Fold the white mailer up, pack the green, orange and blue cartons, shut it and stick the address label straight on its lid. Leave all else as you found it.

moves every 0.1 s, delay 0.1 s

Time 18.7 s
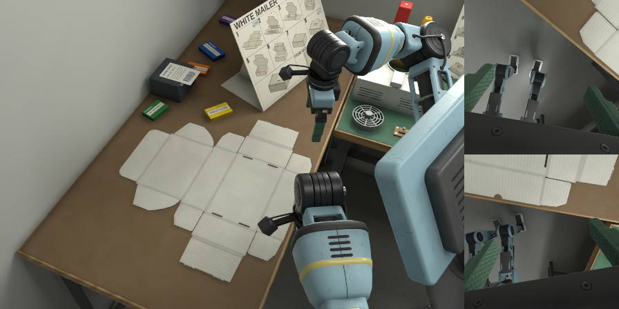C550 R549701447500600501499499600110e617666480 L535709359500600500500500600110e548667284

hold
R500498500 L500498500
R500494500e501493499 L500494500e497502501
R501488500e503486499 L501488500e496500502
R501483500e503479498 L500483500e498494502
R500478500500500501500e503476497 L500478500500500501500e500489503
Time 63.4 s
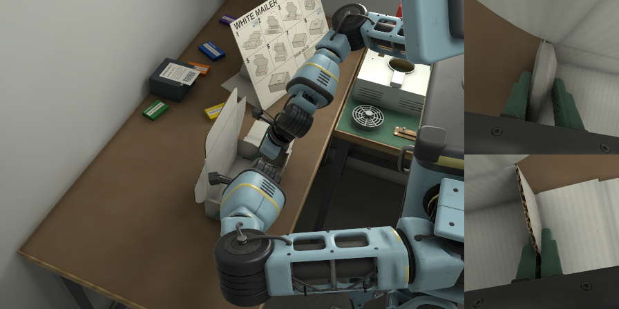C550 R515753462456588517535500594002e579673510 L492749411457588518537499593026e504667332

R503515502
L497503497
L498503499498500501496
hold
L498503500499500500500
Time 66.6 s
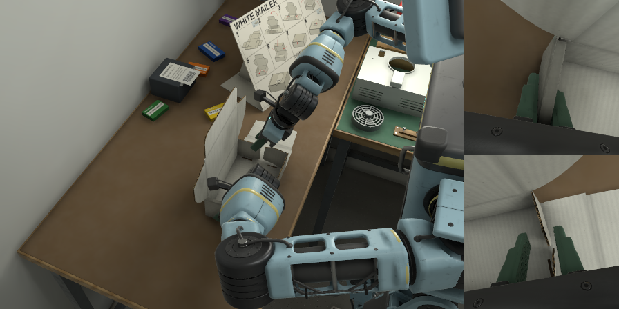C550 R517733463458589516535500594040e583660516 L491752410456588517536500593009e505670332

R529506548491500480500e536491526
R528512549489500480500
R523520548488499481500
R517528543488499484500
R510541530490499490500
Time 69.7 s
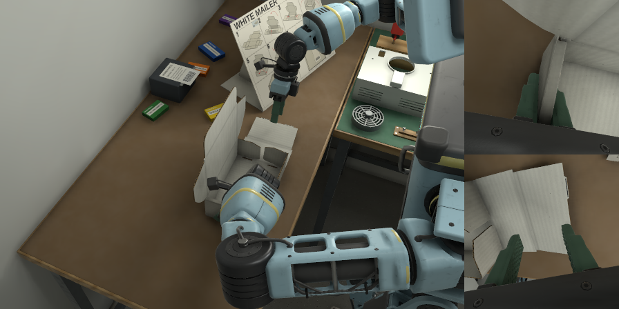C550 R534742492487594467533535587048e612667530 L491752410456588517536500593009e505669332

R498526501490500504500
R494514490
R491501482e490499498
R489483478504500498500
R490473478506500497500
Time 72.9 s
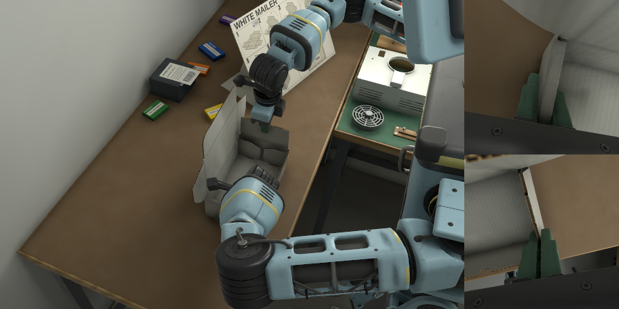C550 R522722461504599511537488592002e573649506 L491752410457588518537499593009e505670331

hold
R498501500500500500518
hold
hold
hold
R499500502499500500500
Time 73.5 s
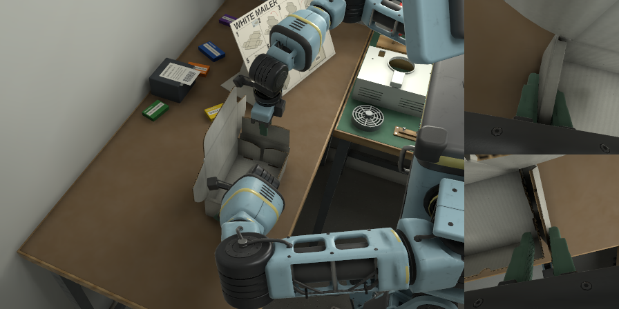C550 R522722461504599511537488592020e573649506 L491752410457588517537500593009e505670332

R504490513491499503500
R510478527483499506500
R515481542478499508500
R518494550477500509500
R518510552478500508500e569519535
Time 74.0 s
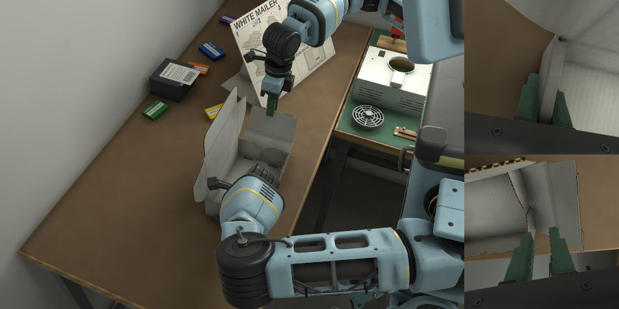C550 R528715476493598482535519592020e597652525 L491752410457588517537500593009e505669332

R517520550478500508500e562521524
R514531543479500508500
R510538535480500508500
R506544523482500507500
R502545512485500506535
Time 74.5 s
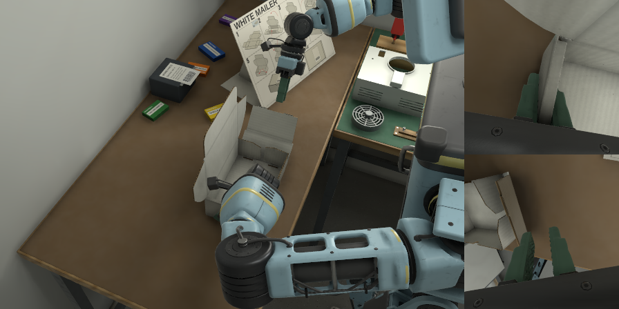C550 R536729496481584450531554579020e618662532 L491752410456588517537500593009e505670332

R493530488490500504500
R483510462e483507495
R479498450499500500500e477500495
R480496452e476499494
R483496457501500499500e476499493
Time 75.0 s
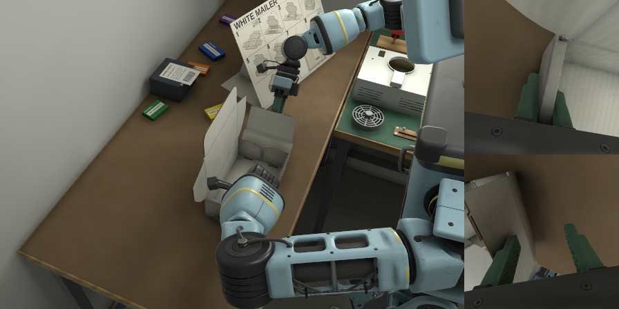C550 R530738482477577440528564571055e614671530 L491752410457588517537500593009e505669332

R483494460e475497492
R483495465504501500500
R483496471507502500500
R482499474510503501500
R482503475512504502500
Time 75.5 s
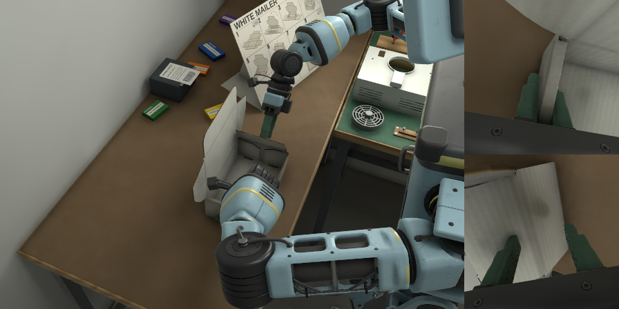C550 R521736462475582449530557577054e598667525 L491752410457588517537500593009e505669332

R486506482514505503500
R491509491516505503496
R493510498517505503500
R494510502517505503500
R493509503517504503500e480492487
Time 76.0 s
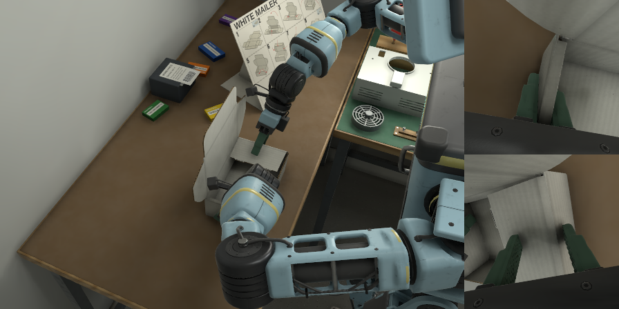C550 R517739457466591476533535587050e587661519 L491752410457588517537500593009e505669332

R492509503518503503494
R491509504518502502500
R490510504517502502500
R488515506517502504500
R488520507517501506489
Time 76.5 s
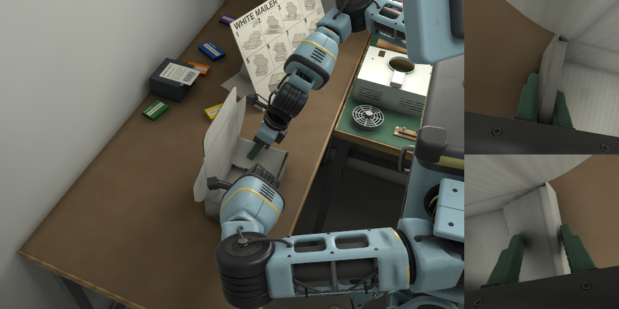C550 R513743458460592507536508593045e576660510 L491752410457588517537500593009e505670332

R492520509511501504500
R496519509504500502491
R499513510
R500505509499500500482
hold
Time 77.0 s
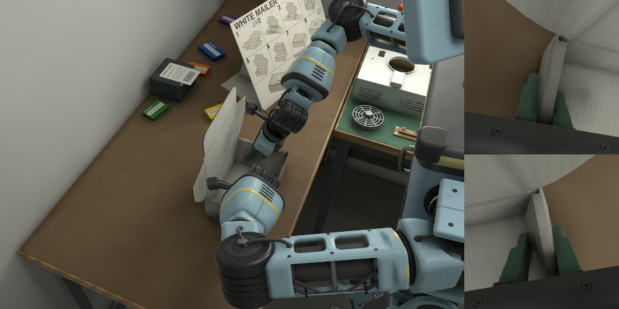C550 R512749462456588516536501593023e575664508 L491752410457589517536500593009e505670332

hold
R499504505502500499500
hold
R499505503502500499495
hold
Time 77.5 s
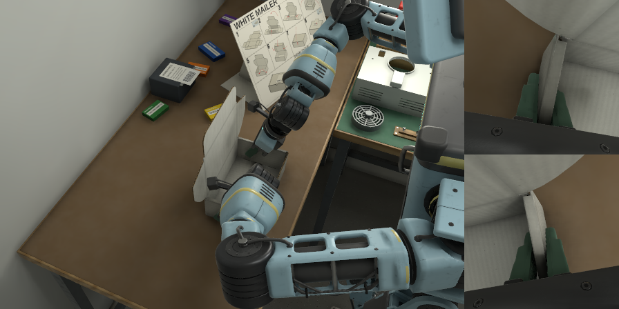C550 R512748463456588517536500593009e576664509 L491752410457589517536500593009e505670332

hold
R498511501
R498518501e498508497
R498524501e497512495
R498528500499500499503e498515496
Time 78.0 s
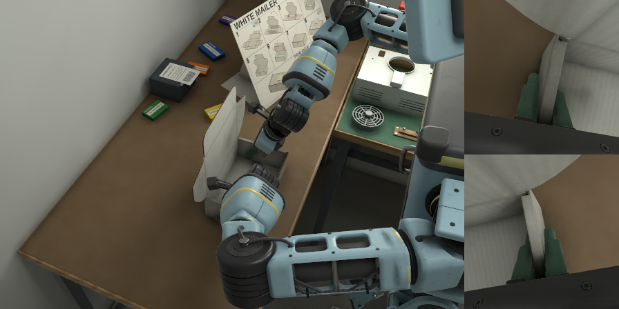C550 R512750463455588518536499593009e575664508 L491752410457589517536500593009e505670332

R499524500
R498515502499500499496
R498514502500500500500
hold
hold
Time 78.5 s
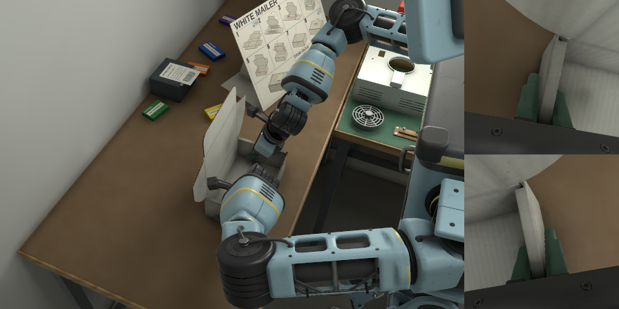C550 R512753463457589517537499593009e574666507 L491752410457589517536500593009e505670332

hold
R497502501500500500497 L497502501500500500500
hold
hold
hold
hold
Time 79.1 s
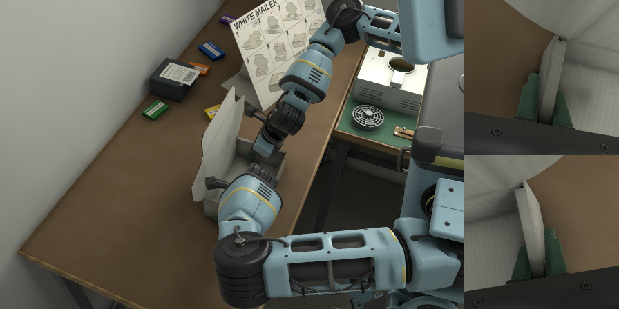C550 R512753463458589517537499593009e574666507 L490752410457589516537501593009e504669332

R500502500500500500521 L500502500500500500521
hold
hold
hold
hold
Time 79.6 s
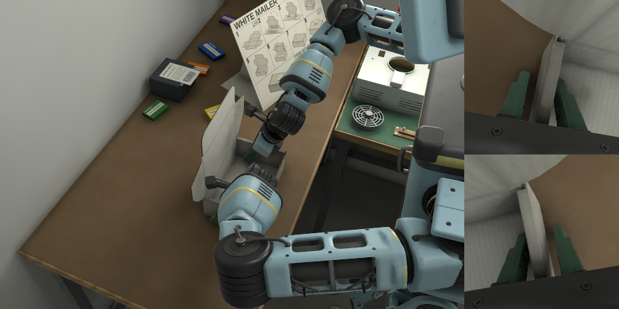C550 R511753463458589518537499593030e574665507 L490752410457589517537500593030e505669332

R501507500 L501507500
R501512500 L501512500
R501514500 L501513499
L501513498
hold
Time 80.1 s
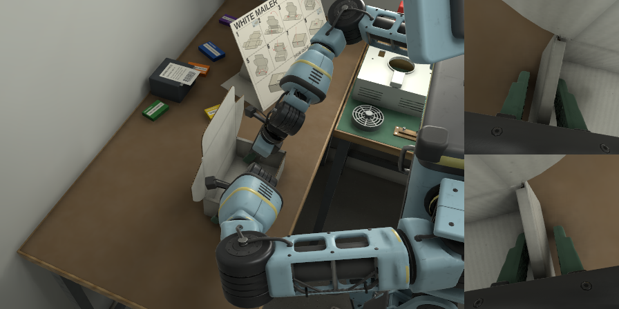C550 R511753463458589517537500593030e574666507 L490753410458589517537500593030e505669333

R501512501
L500511499
R500508502 L499507499
R500502502 L499501499
R500487502e502491503 L499486499
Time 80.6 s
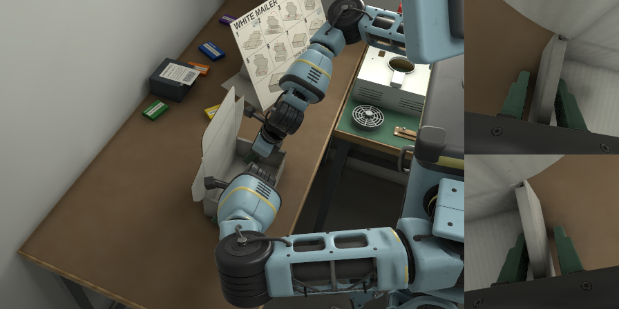C550 R512753463460590516537499593030e574666507 L491753410459590516537500593030e504669332

R500468501e503478506 L499468500
R500452500e505470507 L499453501
R502454500500500501540e507471507 L501455500
R505459518500500500540 L507462501
R510466540500500500540 L518472502
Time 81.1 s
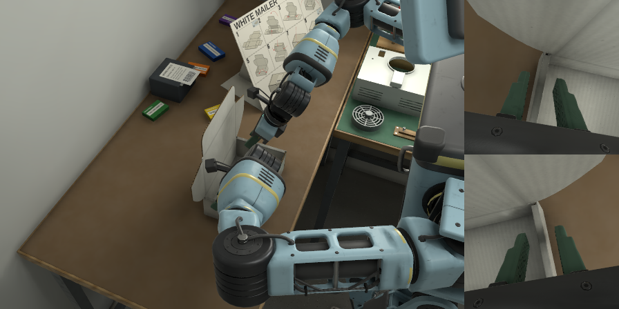C550 R512732466457589517537500593047e579652512 L491732410457589517537500593030e504658329

R515470555500500500540e544480532 L525479502
R516470557500500500533e548480529 L526479503
R516470556500500499500e549484525 L518486502
R515471556e549488521 L508496500
R515472557e547492517
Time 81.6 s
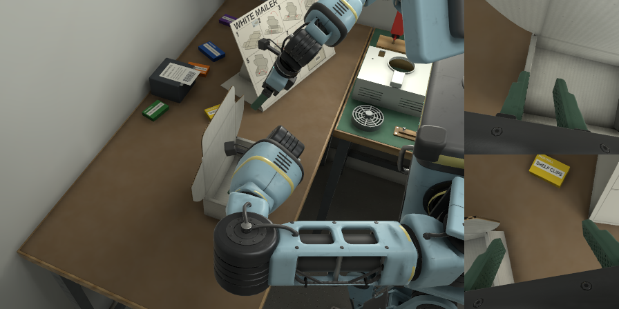C550 R520716493457589517537500593095e599644525 L501723411457588517537500593030e504653331

R515469557e546493513 L499501500
R511479540500500500500
R505492516
hold
hold
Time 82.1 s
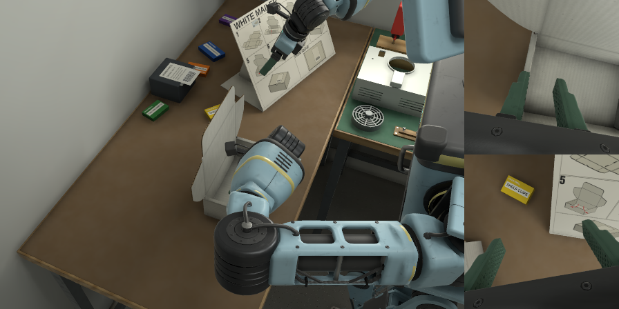C550 R525705512457589517537500593095e618641532 L501723411457589517537500593030e504653331

hold
hold
R501502501 L501501501
R500503501
hold
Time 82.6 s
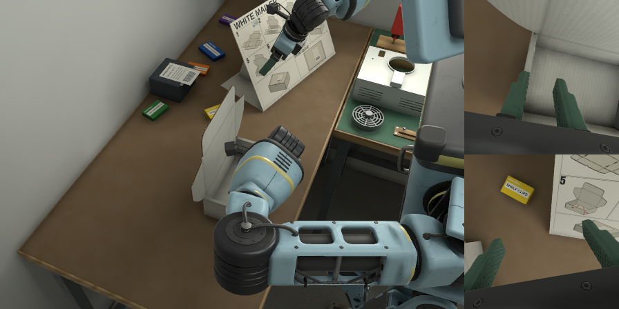C550 R525706513457589517537500593095e618641532 L501723411457589517537500593030e504653331

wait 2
L501501500 B501500501
B503498508
B508494520
B513490534
B519487546
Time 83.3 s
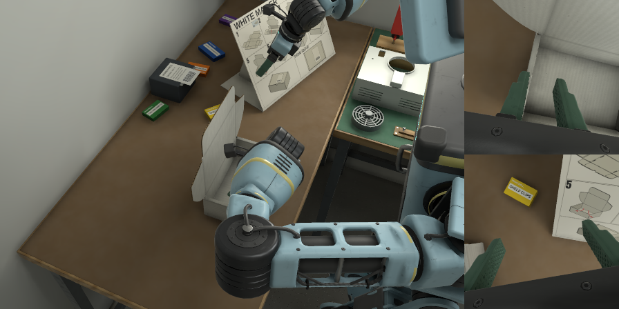C550 R521706511457589516534499594095e613641533 L500723409456589516534500594030e504653330

R499502502 B523485556
B526483564
B529481571
B531480575
B531480576
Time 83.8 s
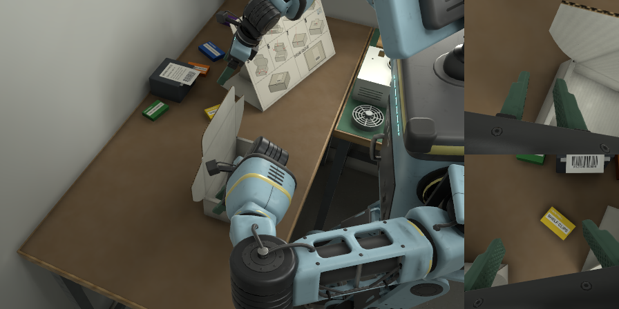C550 R484706499455589505510500599095e563641543 L489723395454589504510500599030e513653317

B531481576
B530481573
B529482570
B526484562
B521486552
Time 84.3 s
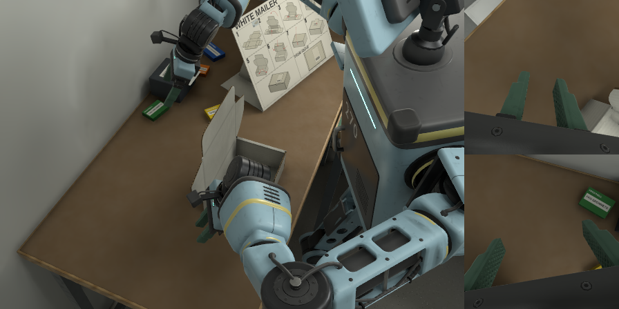C550 R448706475455589493483500599095e514641538 L480723376455589492483500599030e525653308

B516488542
B512492531
B507495518
hold
hold
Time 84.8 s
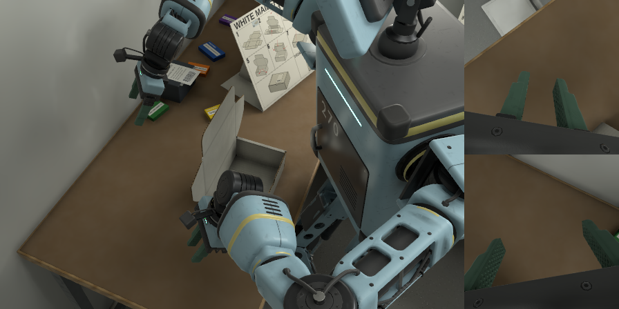C550 R434706461456589487471500596095e496641534 L478723367456589486471500596030e530653305

hold
hold
hold
R505516520500513499500
R511530540499525498500
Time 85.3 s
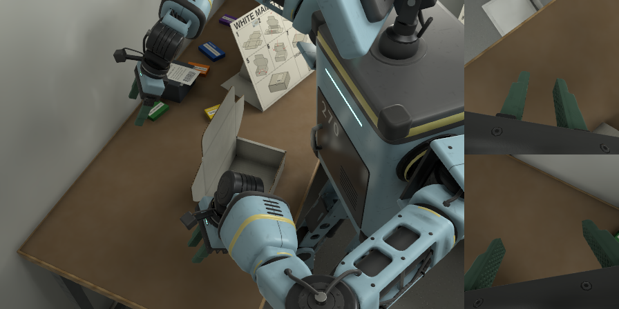C550 R435706462456589487472500596095e496641534 L479723367456589486472500596030e530653305

R514536549499530498500
R514536548499531499500
R515537547500531498500e512513513
R515537547500531498500e511511511
R515536547500531498500e511512511
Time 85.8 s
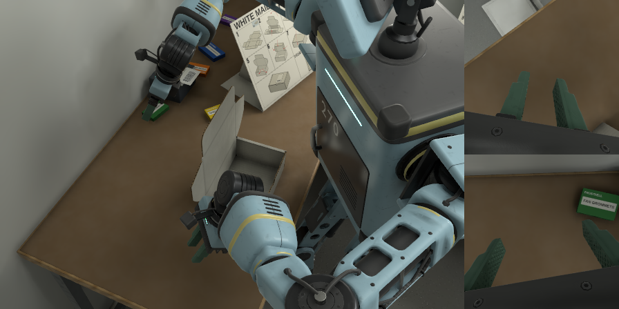C550 R442724486458590509524501597095e503649542 L478723367456589486472500596030e530653305

R515534545499529498500e510512509
R510521528500517499500
R503506509500506500500
hold
R500500499
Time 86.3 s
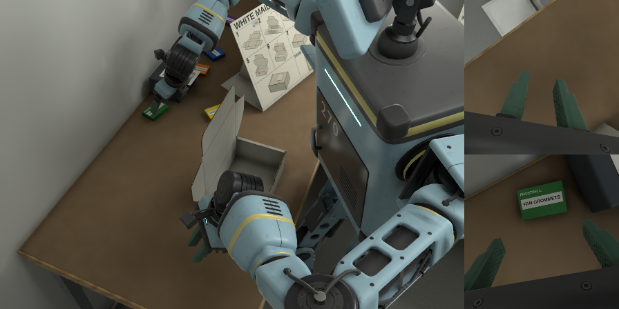C550 R447737503467591523559501581095e507654546 L478723367456589486472500596030e529653305

hold
hold
hold
R500499500
hold
hold
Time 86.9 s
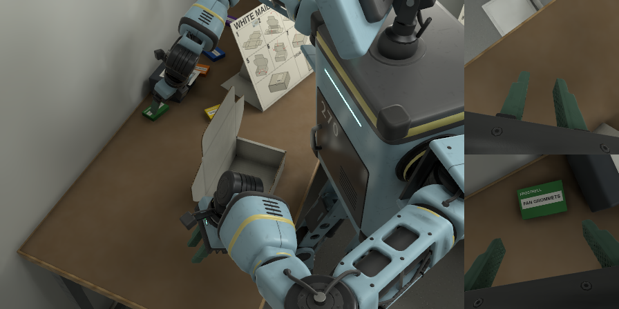C550 R448737503467591523559501581095e507654546 L478723367456589486472500596030e529653305

hold
R488512508500501500500
R477525515
R476534516500501499500
R481534513500501500500
R488526509
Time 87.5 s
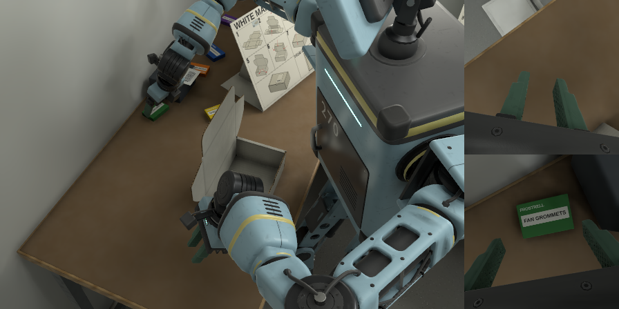C550 R439748509468592524560500580095e502658541 L478723367456589486472501596030e529653305

R493516505
R497507502
hold
hold
hold
hold
